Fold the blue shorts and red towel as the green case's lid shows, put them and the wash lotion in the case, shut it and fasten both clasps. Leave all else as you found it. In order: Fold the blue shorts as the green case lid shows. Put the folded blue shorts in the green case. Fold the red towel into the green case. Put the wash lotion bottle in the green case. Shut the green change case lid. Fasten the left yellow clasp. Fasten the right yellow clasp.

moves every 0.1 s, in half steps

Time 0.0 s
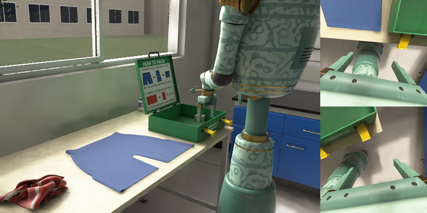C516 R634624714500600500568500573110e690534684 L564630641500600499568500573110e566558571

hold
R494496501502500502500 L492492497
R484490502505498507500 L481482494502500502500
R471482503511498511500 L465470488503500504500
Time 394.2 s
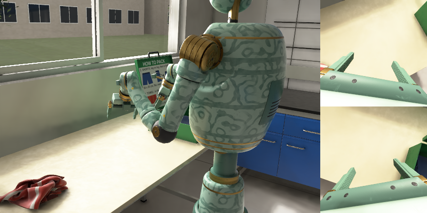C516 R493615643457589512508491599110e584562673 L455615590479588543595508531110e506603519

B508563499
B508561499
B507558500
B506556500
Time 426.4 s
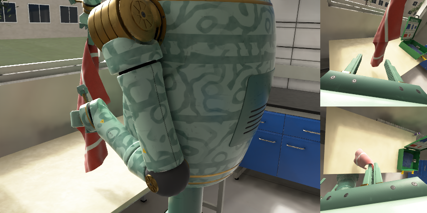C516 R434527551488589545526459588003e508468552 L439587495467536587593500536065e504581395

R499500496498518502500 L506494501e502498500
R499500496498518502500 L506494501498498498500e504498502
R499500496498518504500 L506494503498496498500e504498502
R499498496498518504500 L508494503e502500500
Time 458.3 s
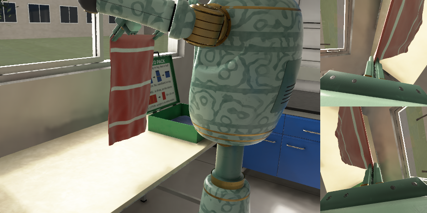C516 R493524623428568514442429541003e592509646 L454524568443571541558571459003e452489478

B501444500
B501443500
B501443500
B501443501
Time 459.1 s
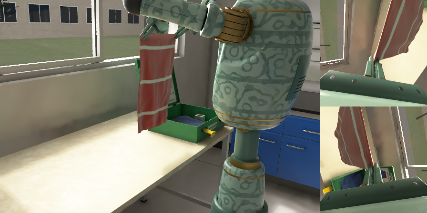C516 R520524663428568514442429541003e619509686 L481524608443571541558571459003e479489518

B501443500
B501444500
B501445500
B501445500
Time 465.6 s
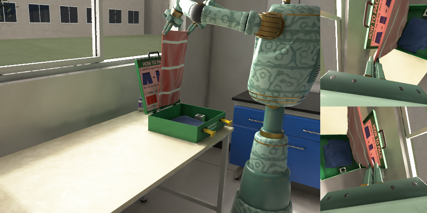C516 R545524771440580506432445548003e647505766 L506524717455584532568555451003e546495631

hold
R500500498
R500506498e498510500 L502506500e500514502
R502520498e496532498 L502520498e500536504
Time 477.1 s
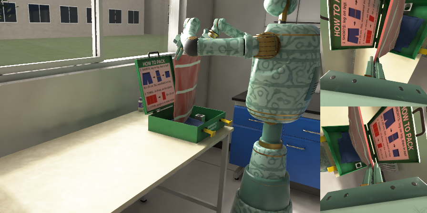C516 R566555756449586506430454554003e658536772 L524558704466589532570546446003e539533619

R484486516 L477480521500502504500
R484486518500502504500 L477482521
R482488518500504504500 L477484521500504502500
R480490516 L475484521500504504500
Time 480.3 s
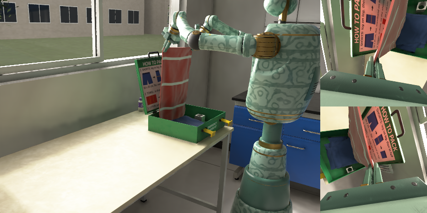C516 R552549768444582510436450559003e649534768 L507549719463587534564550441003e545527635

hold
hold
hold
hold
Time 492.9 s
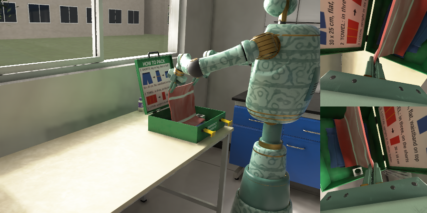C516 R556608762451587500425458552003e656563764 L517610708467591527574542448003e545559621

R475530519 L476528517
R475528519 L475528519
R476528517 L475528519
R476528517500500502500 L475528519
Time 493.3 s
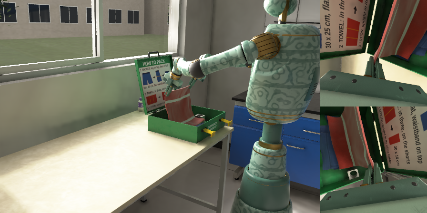C516 R551614766451587500425458552003e651564760 L512616712467591527575542448003e548560627

R477530519 L475526519
R477530519 L475526519
R475528519 L475526519
R476526517 L475526519
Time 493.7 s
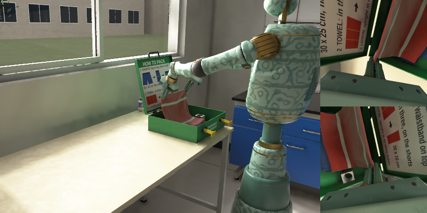C516 R545621770451587499426458552003e644565755 L506623716468591527575542448003e552561634

R480522514 L480522516
R485514510 L487514510
R493506505 L493504505
L498500502
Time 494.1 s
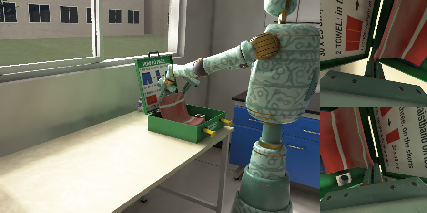C516 R543624772451587500426458552003e639564752 L504625718467591527574542448003e555560641

hold
hold
hold
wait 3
R502506500 L502506498
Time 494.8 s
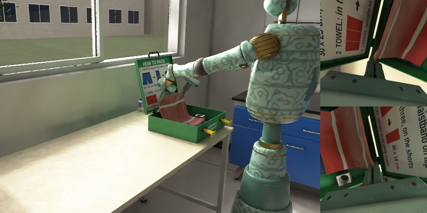C516 R543624772451587500426458552003e639564752 L504626718467590527574543448003e556560641

R502516498 L504514497
R504526497 L507524495498500500500
R507532495498500498500 L507532495
R506534497 L506536497498500498500
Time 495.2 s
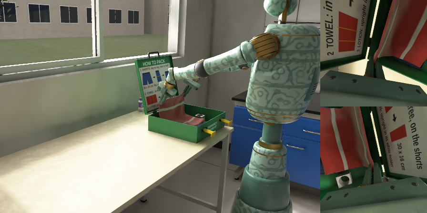C516 R544630771451587499425459552003e638566750 L505632717467591526574542448003e557562642

R507534495 L507534495
R515528490500502498500 L516526488498500498500
R524520483499500496500 L524520483496500498500
R529514479497500496500 L527516479497500496500
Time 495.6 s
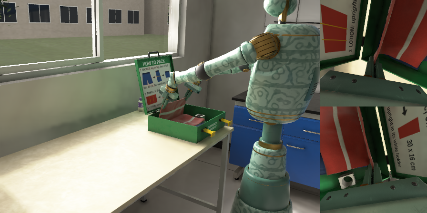C516 R547636769453588499425461553003e640569749 L508637715469592525575540447003e558565641

R529516479497500496500 L529516479497500496500
R529516479497500496500 L529518479497500496500
R529518479497500496500 L529518479499500496500
R529516479497500496500 L527516479499500496500
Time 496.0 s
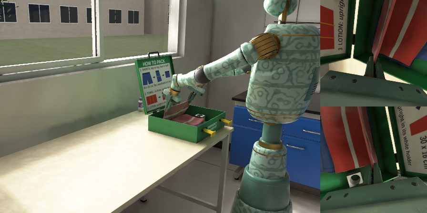C516 R553640765456590497424464554003e646573751 L514641711471593523576537447003e556569634

R529516479 L529516479497500496500
R529516479496500498500 L529516479497500496500
R529518479497500496500 L529518479497500496500
R527518479497500496500 L527520479497502496500e496506481
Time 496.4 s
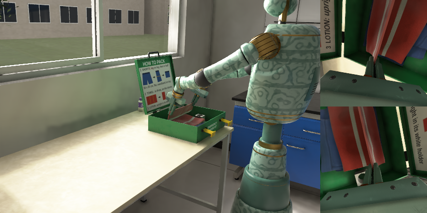C516 R558643761457590496423466555003e652576753 L519644707473594521577534446003e556572629

R526520481497500496500 L526520481497502496500
R524522483497498496500 L524520483497500496500
R524524483497500496500 L524524483497500496500
R524524483497500496500 L524524483497500496500
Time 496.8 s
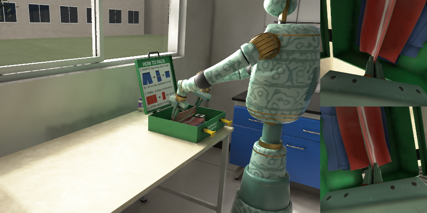C516 R564648757460592494422470556003e655578753 L525650703477595519578530445003e556574626

R524524483497500496500 L524524483497500496500
R524524483 L524524483497500496500
R524524483496500498500 L524524483499500496500
R525524481497500496500 L525524481499500496500
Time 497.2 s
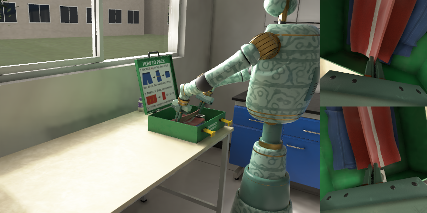C516 R569654753462592491422473556003e658580752 L530655699479596517579527444003e557576624

R522522483497500496500 L522522483497500496500
R518518486 L518518486
R515514490498500498500 L515514490498500498500
R509506495498500498500 L509506495498500498500
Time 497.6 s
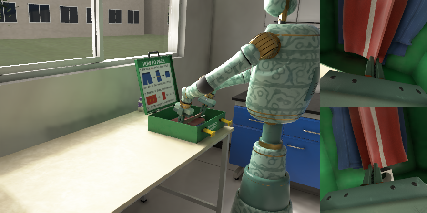C516 R573658751464593490421476556003e661582751 L534659696481597516579525444003e558579622

hold
hold
L500500500
hold
R500498500502500502500 L500498500502500502500
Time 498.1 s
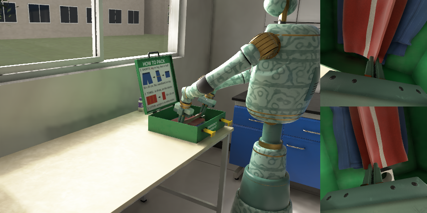C516 R573657751465593490421476556003e661582751 L534659696482597515579524444003e558579622

R498496502 L496496501
R496492503503502504500e505496509 L494494503503502504500
R494490503507502509500e509496509 L491492507505504507500
R496496503507502509500 L491496507507502509500
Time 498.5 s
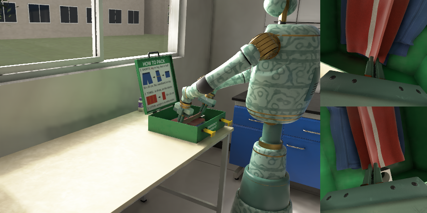C516 R572656751461592493423471556003e662582753 L532658697478596518578528444003e558579621

R498502502505502509500 L491500505507502507500
R498508502505502507500 L494506503505502507500
R498510502505502507500 L494508503505502507500
R500508500 L496508503505502507500
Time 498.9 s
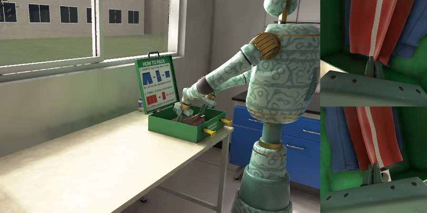C516 R571658752456590497425465556003e663583752 L531659698474594523575535444003e558579621

R500506500503500504500 L498508502
L500504500501500504500
hold
hold
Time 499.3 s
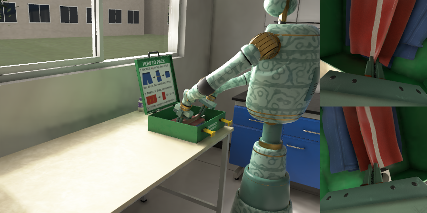C516 R571659752454589498426463555003e664584751 L530660699471593524574538444003e559580620

hold
R498494504 L496494503
R493486507500502500500 L491488507
R487478510 L487480510500500498500
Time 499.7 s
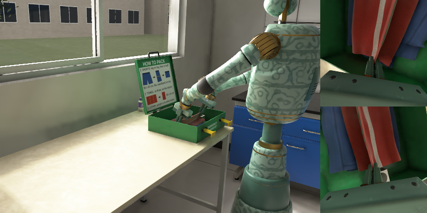C516 R570657753454589499426463556003e663583752 L529658700471593524574537444003e559580621

R482474512 L482474512
R482472512498500498500 L480472512498502498500
R482472514 L480472512
R480472514 L482472514
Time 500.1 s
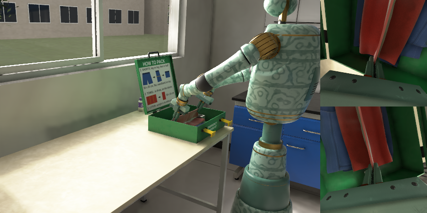C516 R566651756455589498426464556003e660580753 L525653702473593524574536443003e557577624

R482472512500500498500 L480472514500500500500
R482470514498502498500 L480472514500500498500
R480472516 L480472514
R478476515 L478478515
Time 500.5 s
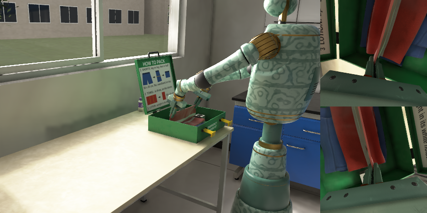C516 R561645759456590498426465557003e656577754 L521647705474594524575535443003e556573627

R476480517 L475482519
R474482519502502498500 L474484519500502500500
R475482519 L474486519
R476482517 L474484519
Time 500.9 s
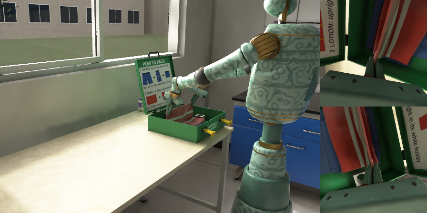C516 R556642763457590499426466557003e650575752 L515644710475594524574534443003e557570633

R475480519 L475484519
R474480519502502500500 L474484519502500500500
R476482517 L474486517502502498500
R489494507 L482490512
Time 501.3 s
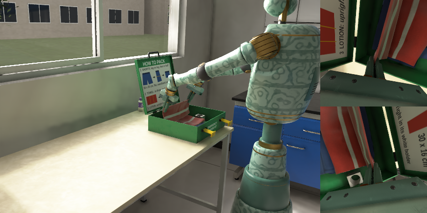C516 R551638766457590499426465558003e644571751 L509641714476594525574534442003e560566642

R505502495500502498500 L496498503
R520512486498502498500 L511506493498500500500
R526514481 L522514483
R527516479498500498500 L525518479498502498500
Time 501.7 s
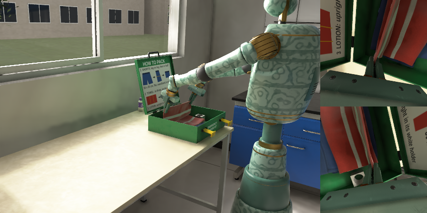C516 R555641763458591499426467559003e646573751 L512644712476594524574533442003e559567641

R527516479 L527518479
R526518481498502498500 L527518479498502498500
R528520481 L527520479
R525520481496500498500 L525520481498500498500
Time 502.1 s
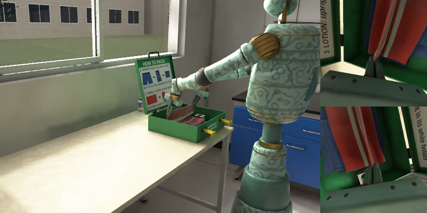C516 R560645759460592499426468559003e652576752 L517648708478595523574532441003e558571633

R524522483496500498500 L524522483497500496500e496506485
R522524483496500498500 L524524483e497508490
R522526483496500498500 L522524485496502498500
R522524485496500498500 L522524483497502496500
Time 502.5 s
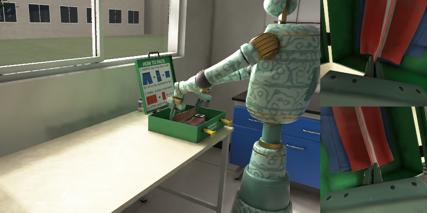C516 R565650756461592496425471560003e655579752 L522653704480596521575529440003e558574630

R524524485497500496500 L522524483497500496500
R522524485497500496500 L522524483496500498500
R520524484496500498500 L522524485496500498500
R518520486496500498500 L518518488496500498500
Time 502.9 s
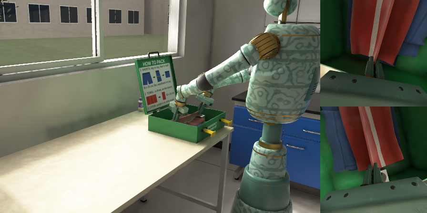C516 R569656753464593494425474561003e658581751 L527658701482597519575526439003e559576628

R513514490 L513512490
R509508495 L509506495498500498500
hold
hold
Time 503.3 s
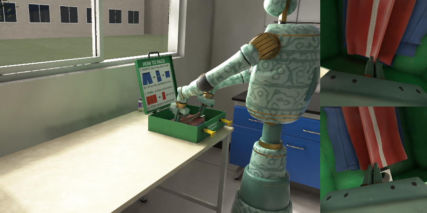C516 R571657752464593493425475561003e659582751 L528659700483597518576524439003e559577628

hold
R502498496498500500525 L504498497500502500521
R505498495498502498537 L507498495500502500535
R507496495 L509498493
R507496495498500498517 L507496495498500498511
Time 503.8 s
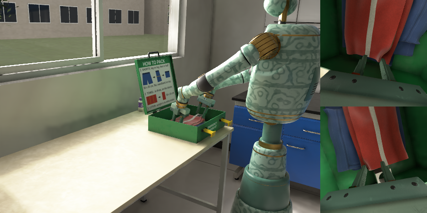C516 R571657751465593493425476562040e659582751 L529659699483597518575524439038e559577626

R507496495 L507494495
R507494495498500498510 L507494495498500498511
R509494495498500498500 L507496493496500498500
R507496495498500498500 L509496495
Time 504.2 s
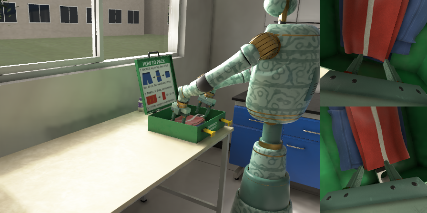C516 R573656750466594492424478562060e660582752 L530658698485598516576522438060e558577625

R504498497498500498500
L502498498
hold
hold
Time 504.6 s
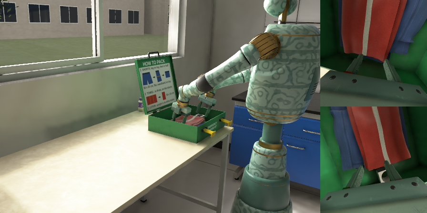C516 R573656750467594491424480562060e660581752 L531658698485598516576521438060e558577625

R504488497 L504488499
R507476495 L507476495500498500500
R511464493498498502500 L511462491498498500500
R513456492 L513454490498498500500
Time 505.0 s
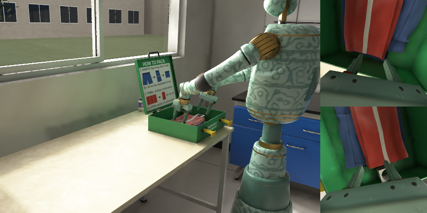C516 R574651749467594490424479562060e663580754 L532653697485598515576521439060e556576622

R511452491500498502500 L513450490
R507450495501498504500 L511448491500498502500
R502448496501496504500 L509446493502496502500
R500448498501496504500 L507446495501496504500
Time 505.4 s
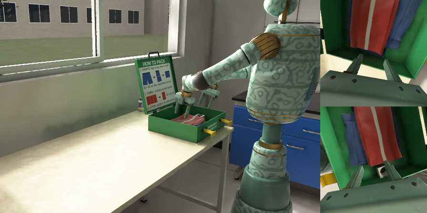C516 R576639747464593490423477560060e667577759 L535640695483597516577523441060e552573617

R500448500501496504500 L507446495501498504500
R500448500501498504500 L505446495501498504500
R500448500501498504500 L504446497501498504500
R500448500501496504500 L504446497501496504500
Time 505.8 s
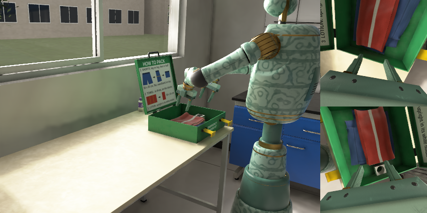C516 R576628748461592491423473558060e669573762 L536629694479596517577527442060e549569614

R502450500503496504500 L507446495501496504500e483474492
R500450498503498504500 L505448495501498504500
R500458500501498504500 L504458497501498504500
R500470500 L504470499
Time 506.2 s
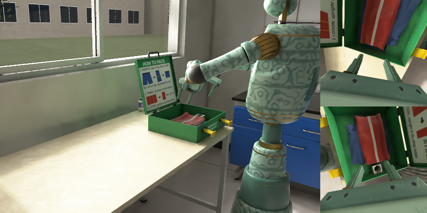C516 R576620748459591492423470556060e671570765 L537620694476595518578530444060e546565612

R500484500500498502500 L502484498
hold
L500498500500500500500
hold
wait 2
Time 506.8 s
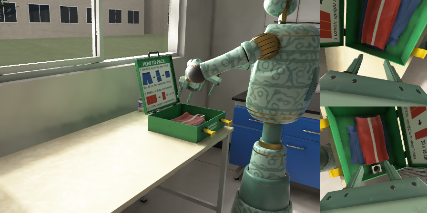C516 R576618748458590492423469555060e671569765 L537618694476595518578530445060e545564612

R504496502500500496500 L504500482
R509492505501502492504 L504500464
R513488508503502488500 L505500444498500498500
R517484510504502484500 L507500430497500496500
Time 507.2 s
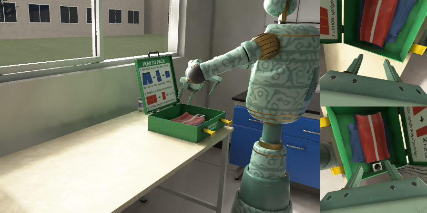C516 R577617749461592492422472556064e670567766 L537618689476595518578530445060e545563605

R519482512502502482500 L507500424497500496500
R518484514502502482504 L507500424497500496500
R518484514502502484500 L509500423497500494500
R519482512504502484500 L509500423495500493500
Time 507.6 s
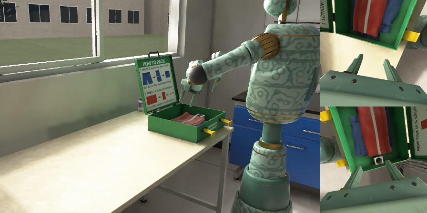C516 R581613752473596495420480557068e667563768 L539618673479596516578527444060e544561590

R519482512504502482500 L508502422
R519484512502502482504 L508502422497500496500
R518484514502502482500 L508500422497500496500
R518482514504502482500 L507500424495500495500
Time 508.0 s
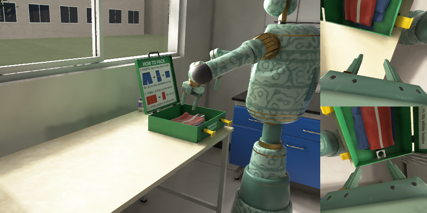C516 R585609755486599498419490558072e665558769 L541618654482598513579522443060e546558575

R519482512504502482500 L507500424497500496500
R519482512502500484503 L507500426497500496500
R515484510502500486500 L506500438497500496500
R511488507501502490500 L505500456
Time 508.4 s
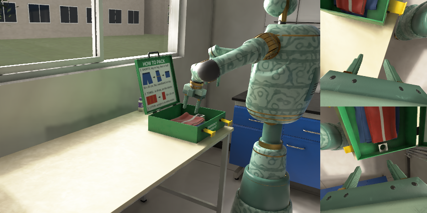C516 R589606757498600500419498558075e662553770 L542618639485598511580519443060e550552562

R505494505 L503500478
R504498502500500498500
hold
hold
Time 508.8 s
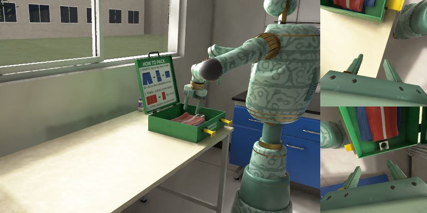C516 R590605758500600500419500559075e662553770 L542618637485598510580518443060e552551560

hold
B500497500
R500500500 B500492500
L502498500 B500486500
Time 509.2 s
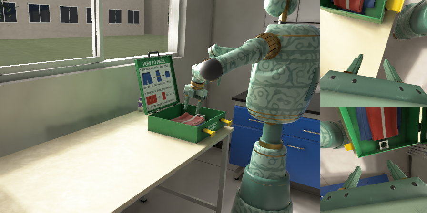C516 R591605759500600500419500559075e662553771 L543618638486598511580518443060e552551561

B500481500
L504498502 B500475500
B500470500
B500465500
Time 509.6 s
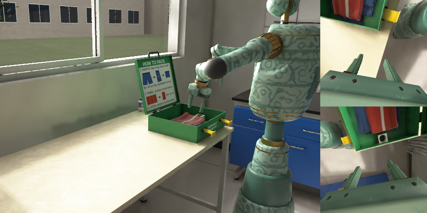C516 R597605769500600500419500559075e668553780 L550618647486598510580518443060e558551569

B500461499
B500456499
B501452500
B501449500
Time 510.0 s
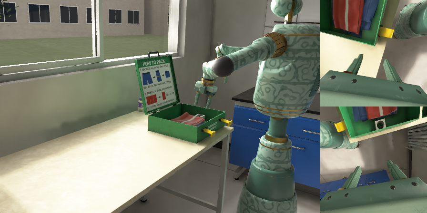C516 R609605785500600500419500559075e679553795 L561618663486598510580518443060e569551585

B500446500
B500444500
B500442500
B500441499
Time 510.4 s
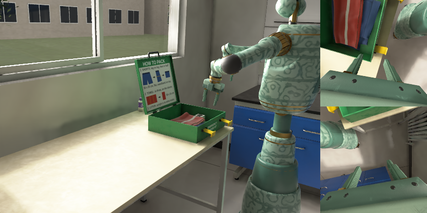C516 R623605805500600500419500559075e693553814 L575618683486598510580518442060e582551604

B501440499
B501440500
B500440500
B500441499
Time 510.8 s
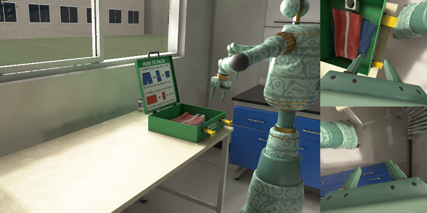C516 R636605823500600500419500559075e708553835 L588618702486598510580518442060e597551625

B500443499
B500445500
B500448500
B501451500
